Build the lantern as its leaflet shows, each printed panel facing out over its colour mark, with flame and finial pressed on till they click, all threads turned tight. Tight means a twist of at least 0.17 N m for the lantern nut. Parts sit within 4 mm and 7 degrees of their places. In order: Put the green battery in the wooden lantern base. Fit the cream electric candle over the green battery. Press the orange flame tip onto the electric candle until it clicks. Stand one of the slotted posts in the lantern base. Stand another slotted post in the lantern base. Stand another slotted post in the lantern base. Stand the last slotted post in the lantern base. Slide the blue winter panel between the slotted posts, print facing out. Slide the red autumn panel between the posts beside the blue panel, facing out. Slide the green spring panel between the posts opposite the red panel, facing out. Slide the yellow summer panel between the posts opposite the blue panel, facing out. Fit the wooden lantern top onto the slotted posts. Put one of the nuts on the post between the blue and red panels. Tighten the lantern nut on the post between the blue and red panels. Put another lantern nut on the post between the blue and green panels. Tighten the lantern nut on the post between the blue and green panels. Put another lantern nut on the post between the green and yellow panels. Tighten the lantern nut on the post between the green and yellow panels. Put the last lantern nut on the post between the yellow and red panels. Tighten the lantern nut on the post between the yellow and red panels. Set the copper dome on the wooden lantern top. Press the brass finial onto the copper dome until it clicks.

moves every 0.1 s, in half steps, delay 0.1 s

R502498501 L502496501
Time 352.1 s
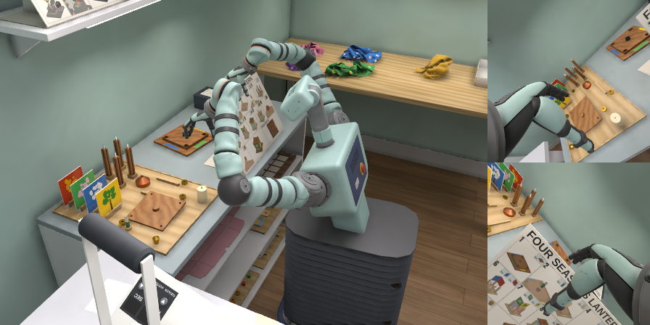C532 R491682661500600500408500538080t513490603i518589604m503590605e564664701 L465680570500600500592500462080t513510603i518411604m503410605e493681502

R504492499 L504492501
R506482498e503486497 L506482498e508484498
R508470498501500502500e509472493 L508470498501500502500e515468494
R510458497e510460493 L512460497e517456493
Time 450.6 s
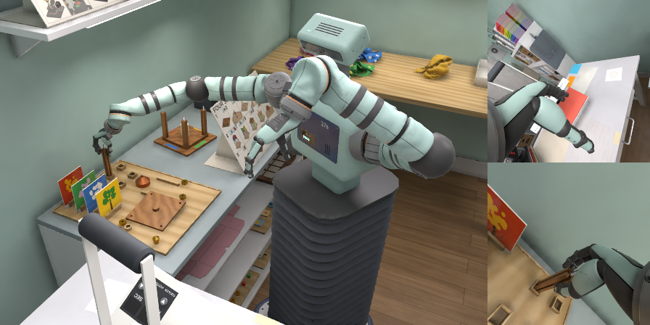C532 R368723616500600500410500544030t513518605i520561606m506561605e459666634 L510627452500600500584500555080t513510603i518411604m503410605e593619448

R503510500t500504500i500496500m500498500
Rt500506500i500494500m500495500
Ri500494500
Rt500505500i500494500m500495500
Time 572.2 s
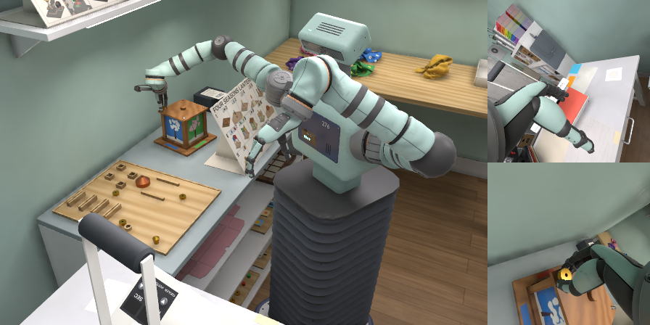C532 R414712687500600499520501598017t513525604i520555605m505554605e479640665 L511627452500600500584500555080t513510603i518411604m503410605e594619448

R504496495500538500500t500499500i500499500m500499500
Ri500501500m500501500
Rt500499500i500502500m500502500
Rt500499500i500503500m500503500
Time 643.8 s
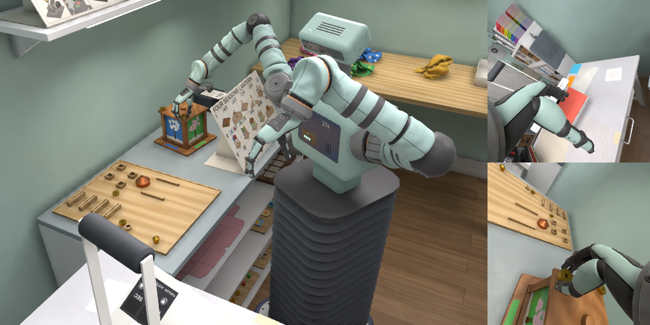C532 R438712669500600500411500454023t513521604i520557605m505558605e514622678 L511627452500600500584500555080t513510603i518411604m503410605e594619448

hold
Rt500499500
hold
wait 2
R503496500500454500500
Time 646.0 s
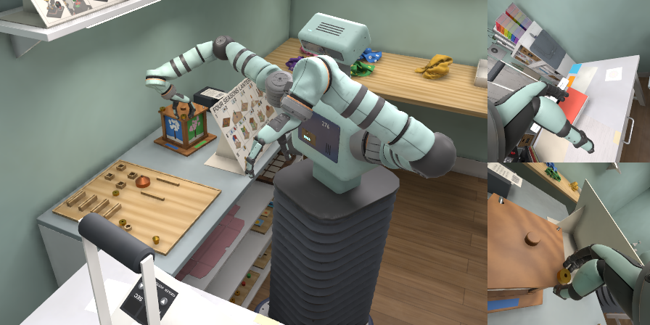C532 R438712669500600500593500538035t512515604i520563605m505563605e483640668 L511627452500600500584500555080t513510603i518411604m503410605e594619448

R503496500500392500500
R503496500500392500500
R503496500500392500500
R503496500500392500500e564486533
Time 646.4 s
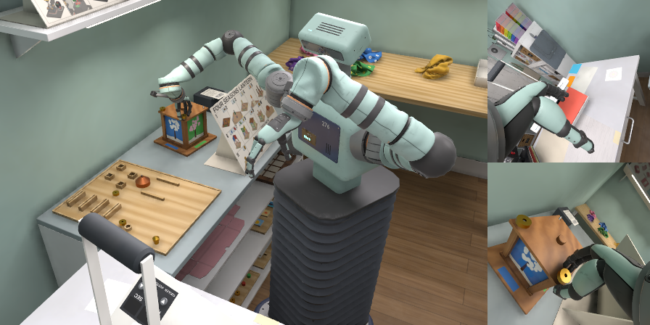C532 R438712669500600500534500594035t512515604i520563605m505563605e491636673 L511627452500600500584500555080t513510603i518411604m503410605e594619448

R504496498499394502500
R504498498499394502500
R504498501499394502500e583492526
R503496503497392500500
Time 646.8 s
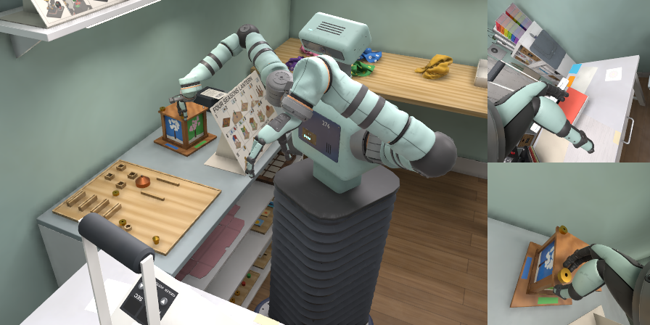C532 R438712668501600501454500589035t512515604i520563605m505563605e506633680 L511627452500600500584500555080t513510603i518411604m503410605e594619448

R503496503497400500500t500503500i500498500m500497500
R503496503499440502500t500505500i500495500m500495500e543500508
R500496503497480503500t500505500m500495500
Rt500505500i500495500m500495500
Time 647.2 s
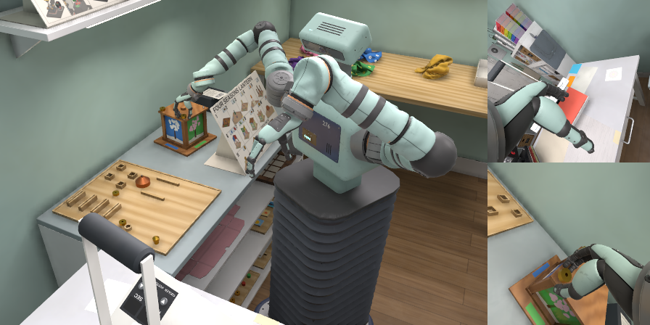C532 R438712668500600501408500540031t513518604i520561605m505561605e520632683 L511627452500600500584500555080t513510603i518411604m503410605e594619448

R502498501t500504500i500495500m500494500
Rt500504500i500495500m500494500
Rt500504500i500495500m500497500
Rt500499500i500495500m500500499
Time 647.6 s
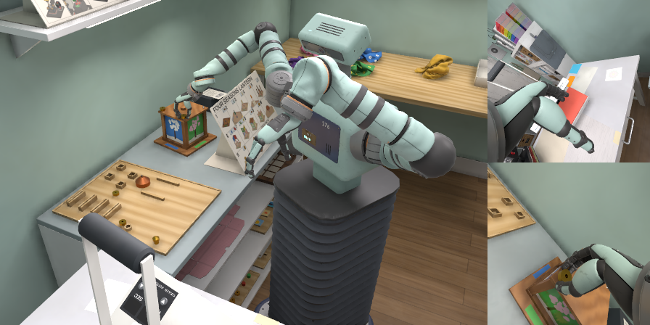C532 R438712668500600500408500538021t513522604i520556605m505556606e521632683 L511627452500600500584500555080t513510603i518411604m503410605e593619448

Ri500495500
Rt500505499i499499500m500496499
Rt501512497i499498498m500493498
Rt501511498i499498499
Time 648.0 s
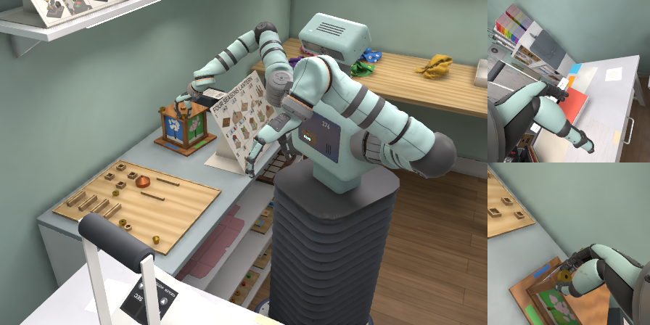C532 R438712669500600500408500539019t512521605i521552606m505555605e521632683 L511627452500600500584500555080t513510603i518411604m503410605e594619448

R503496500500508500500t501511497i499497498
R503496500500546500500t501511497i499496499m499493498
R503496500500586500500
R503496500501606498500t501512497i499495499m499492497
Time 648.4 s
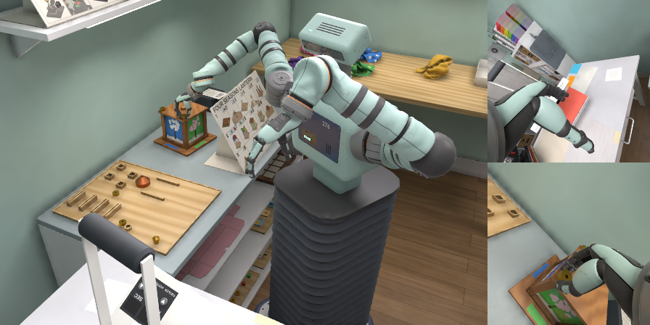C532 R438712669500600500415500552017t513524604i520552605m506554606e518632683 L511627452500600500584500555080t513510603i518411604m503410605e594619448

R501496498501610498500t501513496i499494498m500491496
R501496498501610498500t501515496
R503496500503610500500
R504496498503610500500
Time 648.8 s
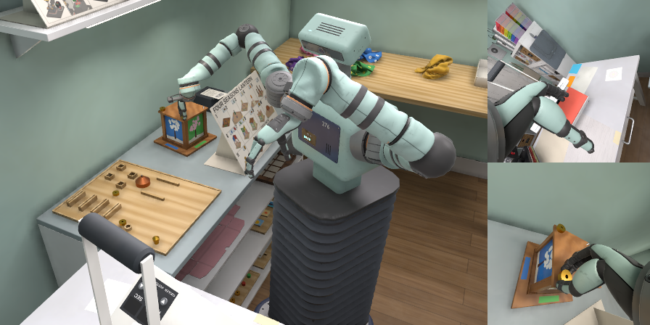C532 R438712669500600499479501598016t513524604i520552605m505554605e501633678 L511627451500600500584500555080t513510603i518411604m503410605e593619448

R504496498500610500500
R504496498500610500500
R504496498501610498500
R504496498501608498500e458516472
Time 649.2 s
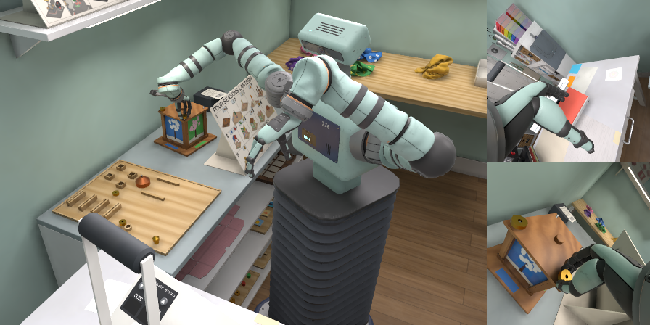C532 R438712669500600499558501581016t513524604i520552605m506554605e488637672 L511627452500600500584500555080t513510603i518411604m503410605e594619448

R503496500500608500500
R501496498502608501500
R504496498500606500500
R503496500500606500500
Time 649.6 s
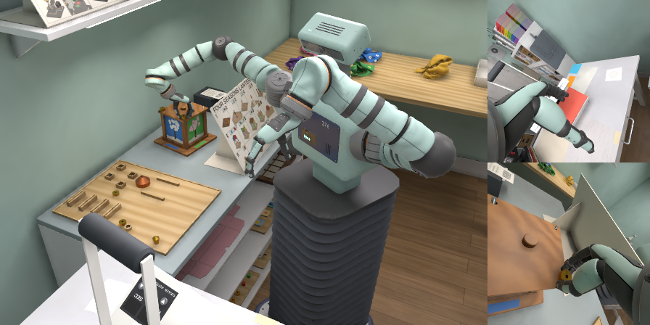C532 R438712669500600500599500511016t513524604i520552605m506554605e481641667 L511627452500600500584500555080t513510603i518411604m503410605e594619448

R503496500500608500500
R504496501500608500500
R504496501502608501500
R504494501500608503500
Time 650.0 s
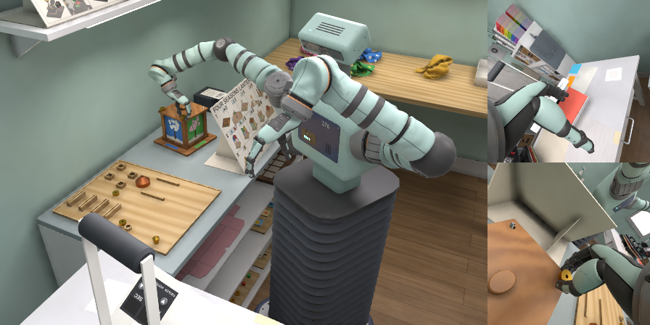C532 R438712669501600500575499434016t512524604i520552605m506554605e484642670 L511627452500600500584500555080t513510603i518411604m503410605e594619448

R504494501499608502500
R503496500499608502500e569464530
R504496498500608503500
R504496498500608503500
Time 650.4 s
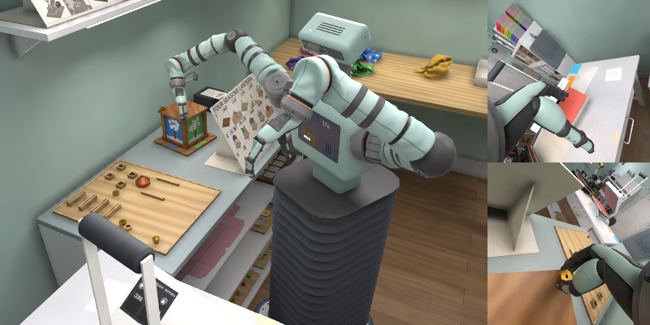C532 R438712669501600501503501400016t512524604i520552605m506554605e496635676 L511627452500600500584500555080t513510603i518411604m503410605e594619448

R506496500500610503500
R506496500500610503500
R504496498500600503500t501511497i500496499m499493497
R504494498500562503500t500504499i500499500m500497499
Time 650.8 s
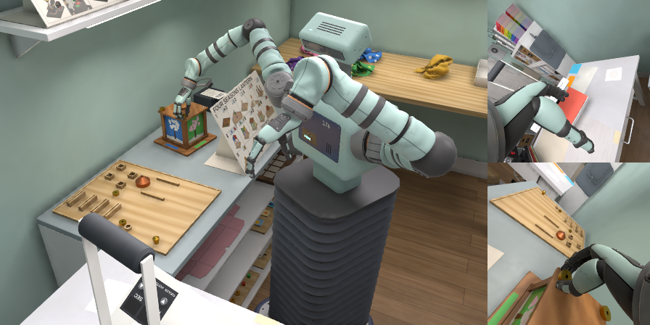C532 R438712669501600500427501431016t512524604i520552605m506554605e511626679 L511627452500600500584500555080t513510603i518411604m503410605e594619448

Rt500499500i500501500m500501500
Rt500499500i500501500m500501500
Rt500498500i500502500m500502500
Rt500498500i500503500m500502500
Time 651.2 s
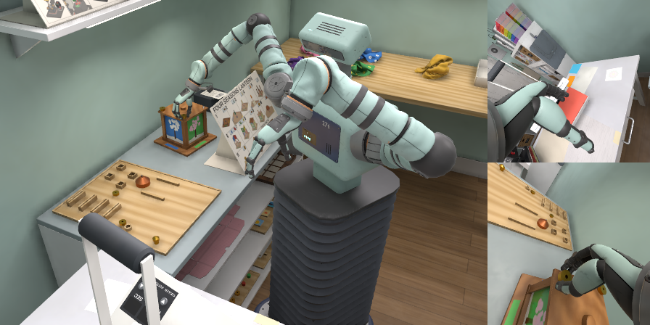C532 R438712669500600500411500454020t512522605i520553605m505556606e514622678 L511627451500600500584500555080t513510603i518411604m503410605e594619448

R503496500500500500500t500495500i500506500m500505500
Rt500494500i500508500m500507500
hold
Rm500503500
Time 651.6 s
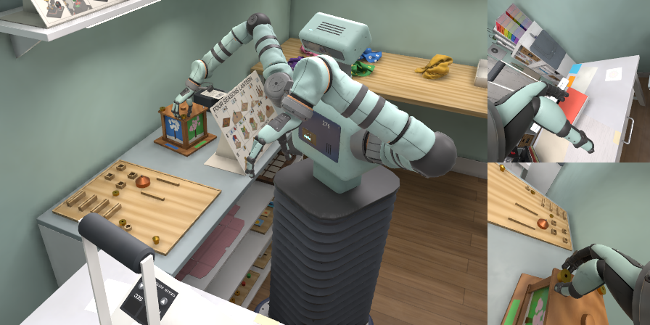C532 R438712669500600500411500454029t512518605i520559605m505560606e514622678 L511627452500600500584500555080t513510603i518411604m503410605e594619448

hold
Ri500501500
hold
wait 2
R503498500500450500500e493532515
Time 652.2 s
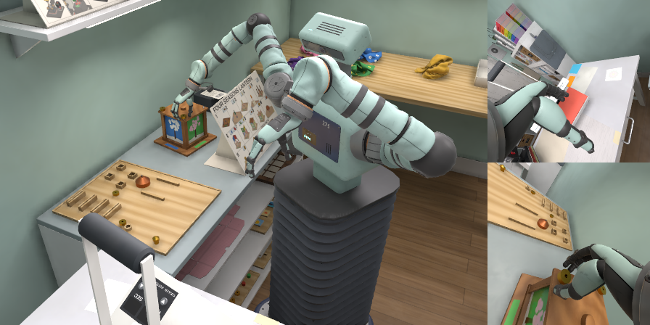C532 R438712669500600500411500454035t512515605i520563605m505563606e514622678 L511627452500600500584500555080t513510603i518411604m503410605e594619448

R503498500500402500500
R502496501500384500500
R502496501500382500500
R500496500498382499500
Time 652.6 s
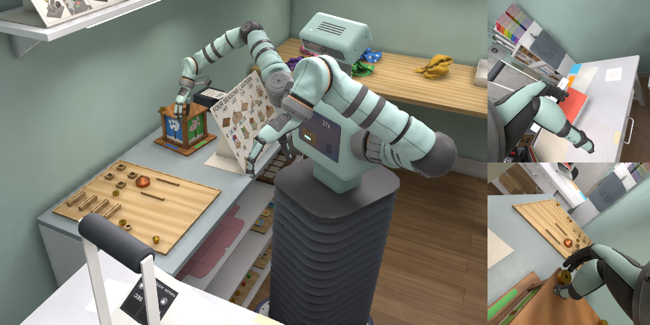C532 R438712669500600501462500407035t512515605i520563605m505563606e507630679 L511627452500600500584500555080t513510603i518411604m503410605e594619448

R501496498498382499500
R503496497500384500500
R504496498501384498500
R503496500501382498500
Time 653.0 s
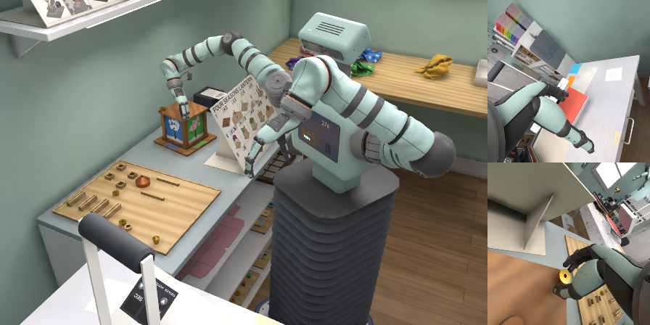C532 R438712669499600499548500412035t512515605i520563605m505563606e490638674 L511627452500600500584500555080t513510603i518411604m503410605e594619448

R503498500501384498500
R503498500503384500500
R501496498503382500500
R503494497501382498500
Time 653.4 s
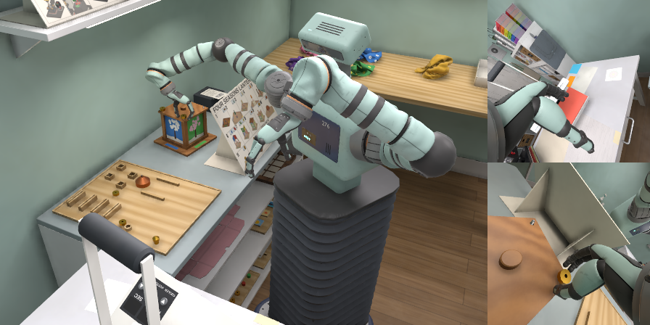C532 R438712669499600499598501481035t512515605i520563605m505563606e482642668 L511627452500600500584500555080t513510603i518411604m503410605e594619448

R504496498501382498500
R503496500502382501500
R503496500500384500500
R503496500500384500500
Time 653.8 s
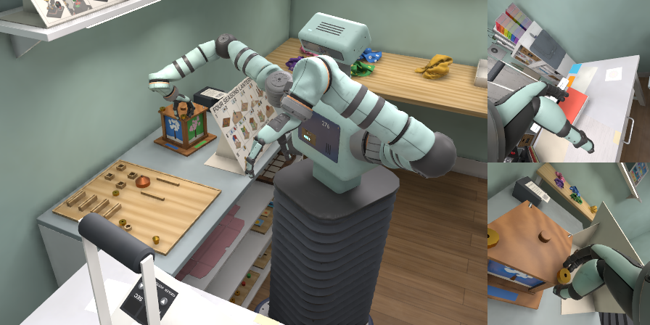C532 R438712669500600500575500566035t512515605i520563605m505563606e484639669 L511627452500600500584500555080t513510603i518411604m503410605e594619448

R503496500500384500500
R503496500500384500500e561486533
R503496500500386500500
R503498500499386502500
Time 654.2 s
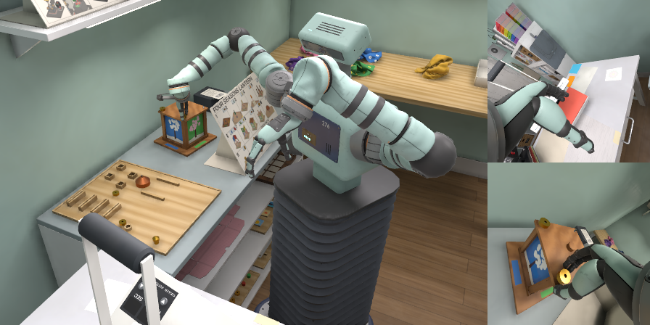C532 R438712669501600500507500600035t512515605i520563605m505563606e496635676 L511627452500600500584500555080t513510603i518411604m503410605e594619448

R503498500499386502500e588490532
R503496500497386500500
R503496503497394500500t500504500i500498500m500496500
R503496503497434503500t500506500i500495500m500494500e549500510
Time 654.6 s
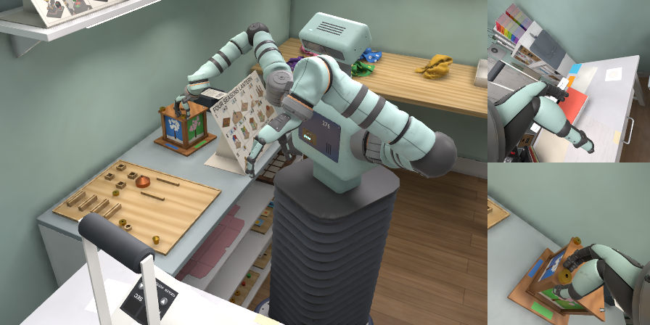C532 R438712668501600501421501561035t512515605i520563605m505563606e513632682 L511627452500600500584500555080t513510603i518411604m503410605e594619448

R502496501497478503500
Rt500505500i500495500m500494500
Rt500505500i500495500m500494500
Rt500505500m500494499
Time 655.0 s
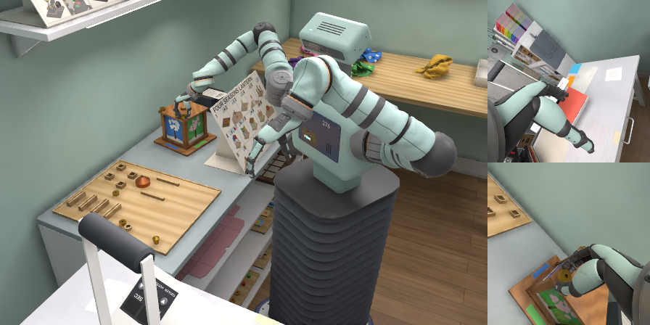C532 R438712668500600500410500544024t512521605i520558605m505557606e520632683 L511627452500600500584500555080t513510603i518411604m503410605e594619448

R503496503t501500500i500495500m500500499
Rt500499500i500495500
Ri500495500
Rt500508498i499499499m500496499
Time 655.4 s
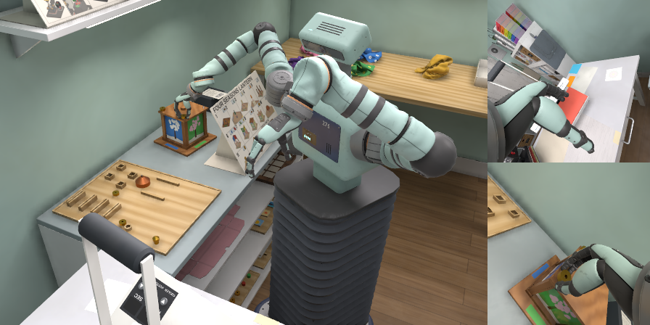C532 R438712669500600500411500545021t513521605i521553606m505556605e520632683 L511627452500600500584500555080t513510603i518411604m503410605e594619448

Rt501513497i499498499m500494499
Rt501510498i499500499m500495499
R503496500500508500500t501510498i499497499
R503498500500550500500t501511497i499496499m499494498
R503498500500594500500m499493498
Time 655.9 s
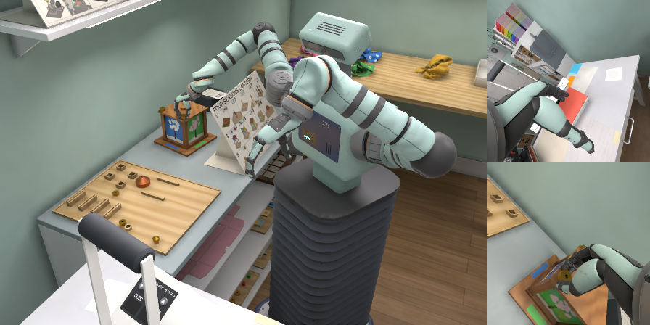C532 R438712669500600500414500552018t512524605i520553605m506556606e519632683 L511627452500600500584500555080t513510603i518411604m503410605e594619448

R503496500500612500500t502513496i499495498m500492497e417508477
R501498498501616498500t502514496i499494498
R501498498501618498500t502515496i499493498m500491497
R503496500501620498500i499494498
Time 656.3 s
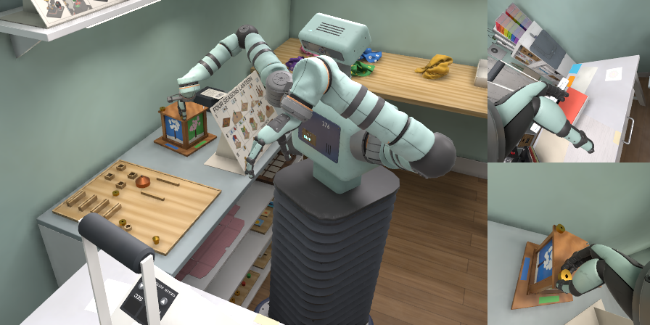C532 R438712669500600499481501598017t513524604i520553605m506555605e503633679 L511627451500600500584500555080t513510603i518411604m503410605e593619448

R504496498501618498500
R504496498501618498500t501515495
R504496498501618498500
R504496498501616498500
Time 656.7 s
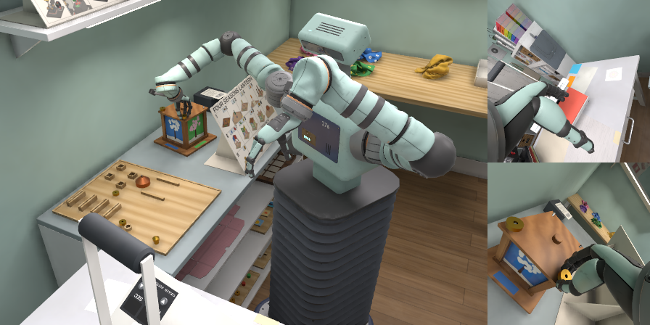C532 R438712669500600499565500576017t513524605i520553605m505555606e488637672 L511627452500600500584500555080t513510603i518411604m503410605e594619448

R503496497502616501500e465514476
R503496497502616501500
R503496500500614500500
R504496501500614500500
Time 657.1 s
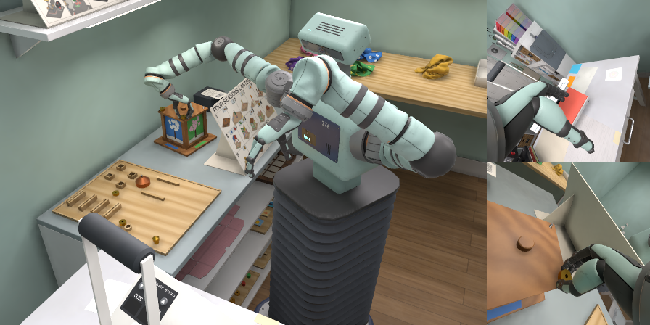C532 R438712669500600500600500497017t512525604i520553605m505555606e481640667 L511627452500600500584500555080t513510603i518411604m503410605e594619448

R503496500500614500500
R503496500500614503500
R504496501500616503500
R504494501499616502500
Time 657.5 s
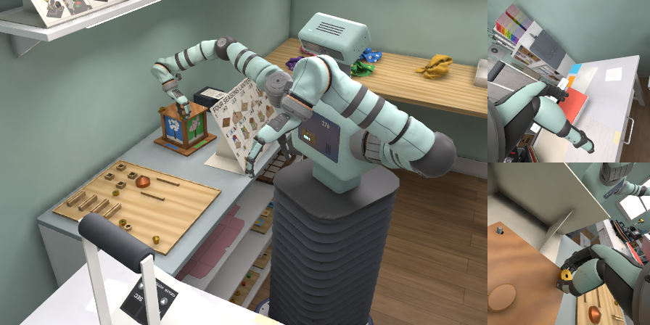C532 R438712669500600500561500421017t512525604i520553605m505555606e484641670 L511627452500600500584500555080t513510603i518411604m503410605e594619448

R504496501499616502500
R503496500500616503500t502514496m500490496e582462533
R504496501502616501500
R506496500499616502500
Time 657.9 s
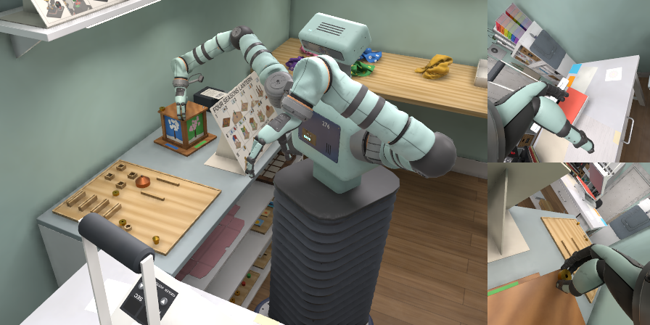C532 R438712669501600501477501403017t513525604i520553605m505555605e499634677 L511627452500600500584500555080t513510603i518411604m503410605e594619448

R506496500500618503500
R504496498500608503500t501511497i499495499m500493497
R504494498500566503500t500504499i500499500m500498499
R503494497500522503500t500499500i500501500m500501500
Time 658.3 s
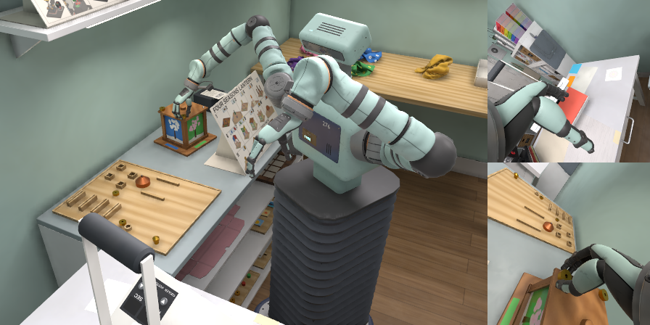C532 R438712669501600500413500450017t513524604i520553605m506555605e513624678 L511627452500600500584500555080t513510603i518411604m503410605e593619448

R501496498t500499500i500501500m500501500
Rt500499500i500502500m500502500
Rt500498500i500503500m500502500
Rt500495500i500506500m500505500
